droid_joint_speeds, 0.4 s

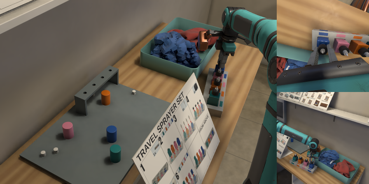R joints 50 9 98 1 74 -93, 496 -518 105, 1 1 -100, -67 74 0, 28. Base. Camera 78 595 824, 48 -61 -63, -75 -65 5

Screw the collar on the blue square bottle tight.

[0.00, 0.00, 0.00, 0.00, 0.00, 2.04, 0.80, 0.000, 0.000, 0.000]
